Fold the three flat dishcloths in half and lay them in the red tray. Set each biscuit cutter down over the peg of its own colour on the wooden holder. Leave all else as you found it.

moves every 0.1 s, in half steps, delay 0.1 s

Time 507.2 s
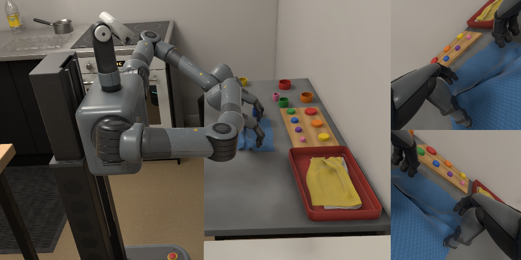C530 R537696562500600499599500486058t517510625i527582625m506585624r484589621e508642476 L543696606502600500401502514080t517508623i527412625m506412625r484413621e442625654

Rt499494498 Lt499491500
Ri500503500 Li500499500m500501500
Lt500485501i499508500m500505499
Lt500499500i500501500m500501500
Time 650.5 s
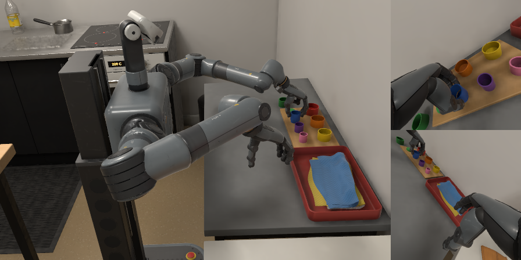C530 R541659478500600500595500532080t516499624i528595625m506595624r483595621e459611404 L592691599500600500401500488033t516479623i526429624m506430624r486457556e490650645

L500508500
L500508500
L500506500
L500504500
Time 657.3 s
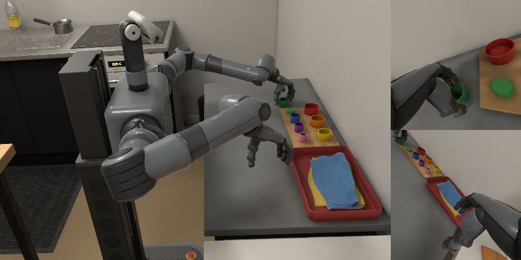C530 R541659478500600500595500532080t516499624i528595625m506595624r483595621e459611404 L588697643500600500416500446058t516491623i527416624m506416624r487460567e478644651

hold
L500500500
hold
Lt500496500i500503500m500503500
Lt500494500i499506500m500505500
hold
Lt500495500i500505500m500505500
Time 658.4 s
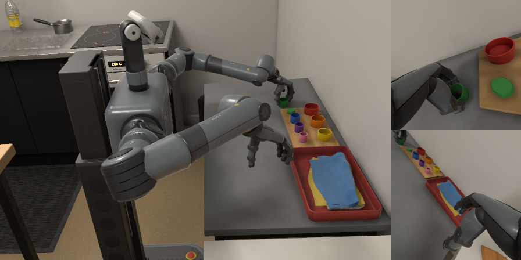C530 R541659478500600500595500532080t516499624i528595625m506595624r483595621e459611404 L588697643500600500416500446041t516483624i526426625m506427625r487460567e478644651

Lt501500500i500499500m500499500
Lt501495500i500501500m500500499r500500499
Lt501490499i500504500m500502499r500500497
Lt501489499i500506500m500505499
Li500506499r500500497
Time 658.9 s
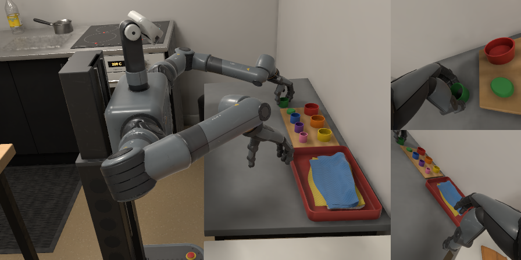C530 R541659478500600500595500532080t516499624i528595625m506595624r483595621e459611404 L588697643500600500416500446039t517481624i526425625m506426624r487460565e478644651

Lt500490498i499507499m500506499r500500497
Lr500500497
Lr500500497
Lt501491499i500505499m500504499r500500497
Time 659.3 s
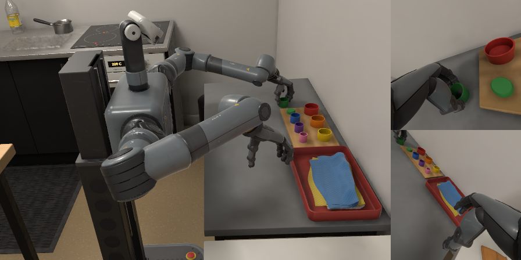C530 R541659478500600500595500532080t516499624i528595625m506595624r483595621e459611404 L588697643500600500416500446038t516481623i526426625m506428624r487460561e478644651

Lt501493499
Lr500499498
Lt501492499
Lr500499499
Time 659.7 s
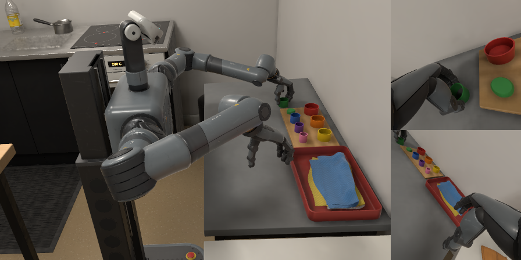C530 R541659478500600500595500532080t516499624i528595625m506595624r483595621e459611404 L588697643500600500416500446038t517482623i526426625m506428624r487459558e478644651

hold
L500494500r500499499
L500490500
L500484500
L500480500
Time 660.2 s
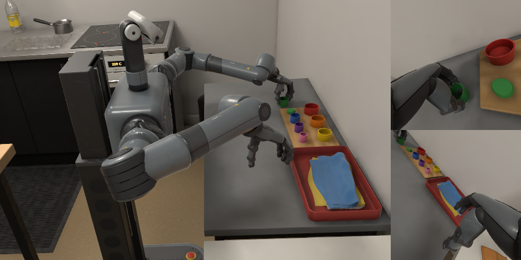C530 R541659478500600500595500532080t516499624i528595625m506595624r483595621e459611404 L588695643500600500416500446038t517482623i526426625m506428624r487458557e478643651

L500476500e502480502
L500472498e498484500
L501468492e502492500
L502468486e506490499
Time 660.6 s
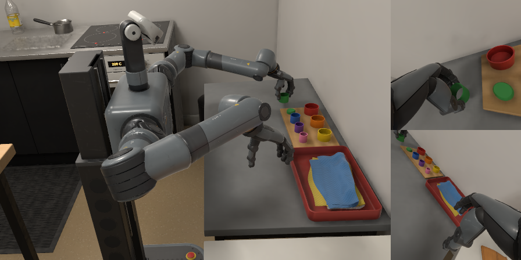C530 R541659478500600500595500532080t516499624i528595625m506595624r483595621e459610404 L588689642500600500416500446038t517482623i526426625m506428624r487458557e478640651

L503472479
L504472475500498500500
L505478469
L507482466500498500500
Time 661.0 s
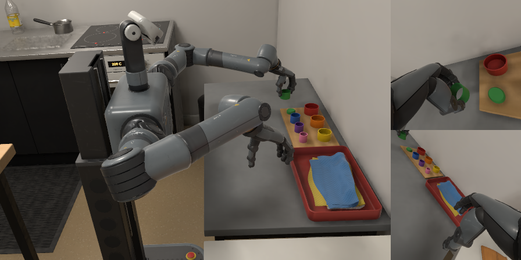C530 R541659478500600500595500532080t516499624i528595625m506595624r483595621e459611404 L589684637500600500416500445038t517482623i526426625m506428624r487458557e480640651

L506488465
L506492465500496502500
L506498465
L506506465500498500500
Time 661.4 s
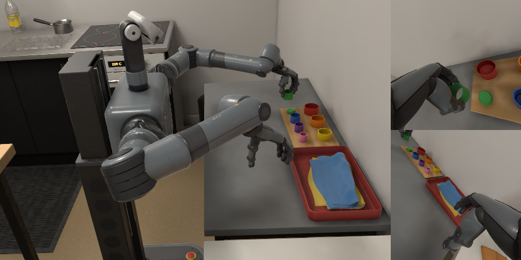C530 R541659478500600500595500532080t516499624i528595625m506595624r483595621e459611404 L590682630500600500418500443038t517482623i526426625m506428624r487458557e484642649

L505514467
L505516469500498500500
L505516471500498500500
L504512477
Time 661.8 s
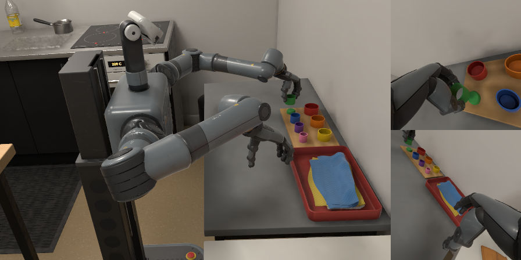C530 R541659478500600500595500532080t516499624i528595625m506595624r483595621e459611404 L591685623500600500418500442038t517482623i526426625m506428624r487458557e488645647

L503512481
L502510486
L502508489500498500500
L501506492
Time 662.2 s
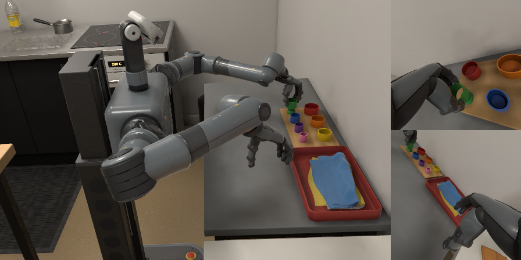C530 R541659478500600500595500532080t516499624i528595625m506595624r483595621e459611404 L592687620500600500419500442038t517482623i526426625m506428624r487458557e490647646

hold
L500502498
L500500500
hold
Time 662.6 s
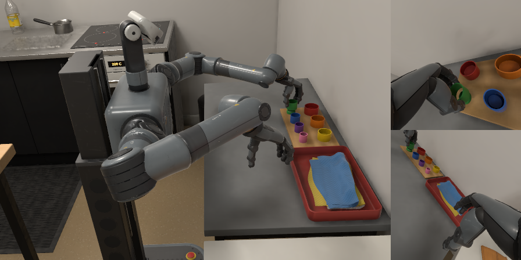C530 R541659478500600500595500532080t516499624i528595625m506595624r483595621e459611404 L592688619500600500419500442038t517482623i526426625m506428624r487458557e490648646

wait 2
L498502500
L498506502
L498508502
L498510502
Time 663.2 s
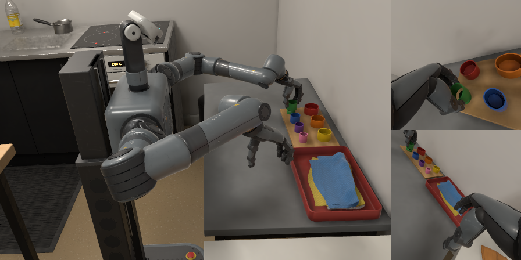C530 R541659478500600500595500532080t516499624i528595625m506595624r483595621e459611404 L592689619500600500419500442038t517482623i526426625m506428624r487458557e489648646

L500510500
L500510500
L500510500
L500510500
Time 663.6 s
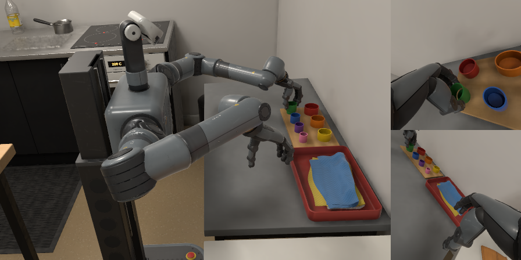C530 R541659478500600500595500532080t516499624i528595625m506595624r483595621e459611404 L592691619500600500419500442038t517482623i526426625m506428624r487458557e489649646

L500508500
L498508500
L498508498
L500506498
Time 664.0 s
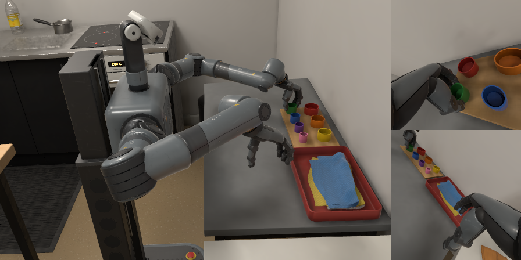C530 R541659478500600500595500532080t516499624i528595625m506595624r483595621e459611404 L592693619500600500419500442038t517482623i526426625m506428624r487458557e489649646

L500504500
hold
L500502500
hold
L500502500
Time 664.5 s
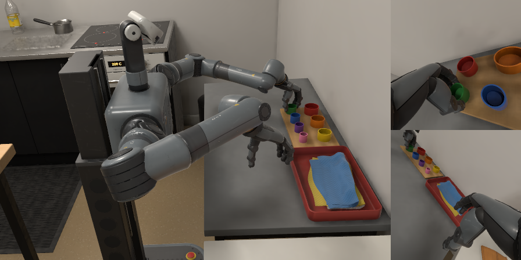C530 R541659478500600500595500532080t516499624i528595625m506595624r483595621e459611404 L592694619500600500419500442038t517482623i526426624m506428624r487458557e489650646

hold
L500502500
Lt502492499m500503499r500499500
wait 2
Lt500496500i500502500m500501500
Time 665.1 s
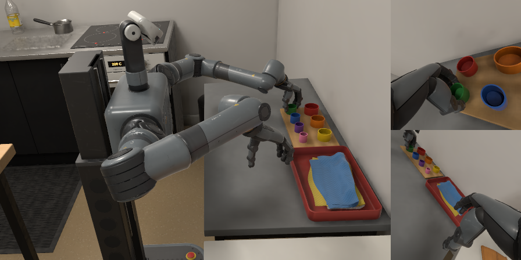C530 R541659478500600500595500532080t516499624i528595625m506595624r483595621e459611404 L592694619500600500419500442038t518482624i526426624m506428624r486457557e489650646

Lt499500500i500501500m500500501r500501500
Lt499501500i500499500m500499500
Lt500501500i500498500m500498500
Lt500502500i500497500m500497500
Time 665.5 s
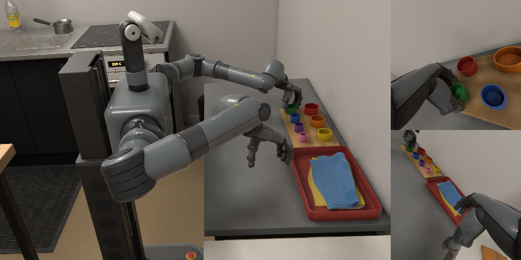C530 R541659478500600500595500532080t516499624i528595625m506595624r483595621e459611404 L592694619500600500419500442041t517484624i526425625m506427625r487458557e489650646

Lt500503500i500497500m500497500
Lt500506500i501494500m500493500r500501503
Lt500504500r500501505
Lm500495500r500502506
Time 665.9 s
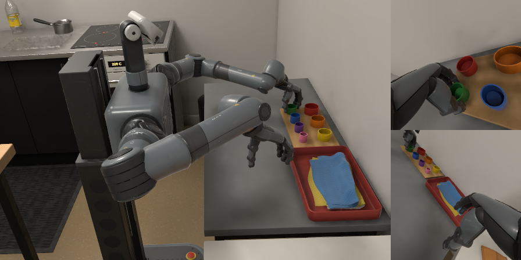C530 R541659478500600500595500532080t516499624i528595625m506595624r483595621e459611404 L592694619500600500419500442050t517487624i527421625m506422624r487459559e489650646

Lr500500506
Lr500500504
Lr500500503
hold
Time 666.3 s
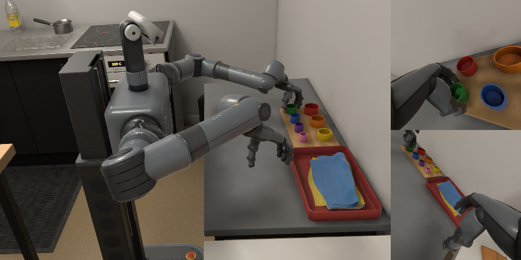C530 R541659478500600500595500532080t516499624i528595625m506595624r483595621e459611404 L592694619500600500419500442054t517489624i527418625m506418624r487460566e489650646

hold
L500494500
L500488500
L500482500
L498478500
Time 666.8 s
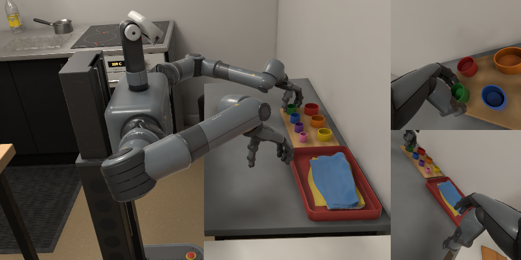C530 R541659478500600500595500532080t516499624i528595625m506595624r483595621e459611404 L592692619500600500419500442054t517489624i527418625m506418624r487460566e489649646

L498470500
L500466500500502498500i500499500m500499500
L498460500e497478505
L492456499500504500500t500502500i500498500m500498500
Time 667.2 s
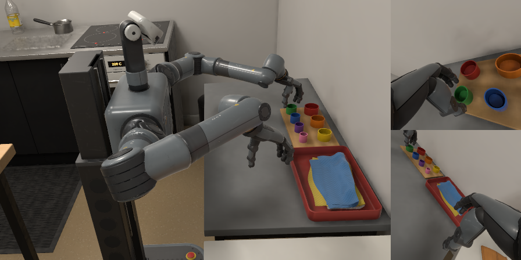C530 R541659478500600500595500532080t516499624i528595625m506595624r483595621e459611404 L592686619501600500418500442054t517489624i527418625m506418624r487460566e489646647

L482454499500506500500m500498500
L472454501500506500500t500503500i500498500m500497500
L466456502500508502500t500503500i500497500m500497500
L465462500500512502500
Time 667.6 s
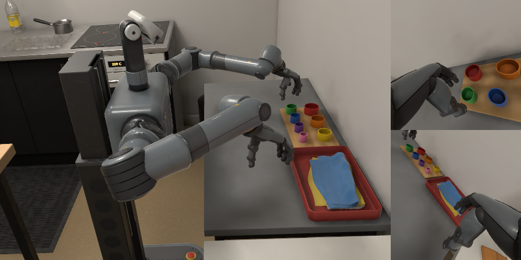C530 R541659478500600500595500532080t516499624i528595625m506595624r483595621e459611404 L587676619501600500416501446059t517491624i527416625m506416624r487460566e484640649

L464466500500514500500t500505500i500495500m500495500
L462470500500516500500t500502500i500498500m500498500
L459470499500518500500t500507500i501494500m500493500
L457470497498518500500t500502500i500498500m500498500
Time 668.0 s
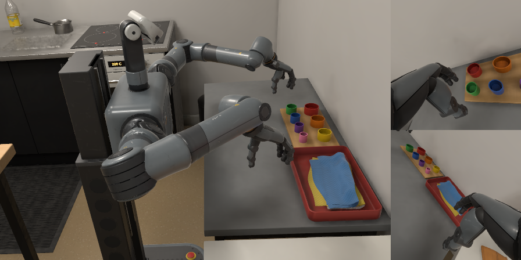C530 R541659478500600500595500532080t516499624i528595625m506595624r483595621e459611404 L578668620501600501410501457067t517495624i527411625m506411624r487460566e474631652

L453472498498518500500t500507500i501493500m500493500
L451474498500518502500t500503500i500497500m500498500
L449476496500518502500t500508500i501492500m500492500
L448478494500518500500t500503500i500497500m500497500e428374447
